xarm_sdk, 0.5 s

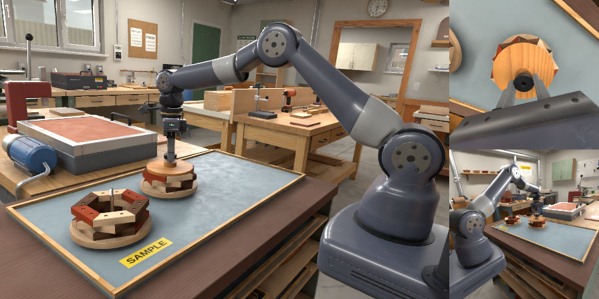R 673 113 1005, -1 -1 -100, 77 -64 0, 38. Base. Camera -12 725 1286, 59 -76 -27, -78 -63 7
arm.set_servo_cartesian([673.1, 112.7, 1005.4, 179.9, 1.0, 50.0])
arm.set_gripper_position(292)
base.move(0.0, 0.0, 0.0)

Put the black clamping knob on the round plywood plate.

arm.set_servo_cartesian([673.7, 113.7, 1004.3, 179.5, 0.1, 22.1])
arm.set_gripper_position(3)
base.move(0.1, -0.2, 0.0)
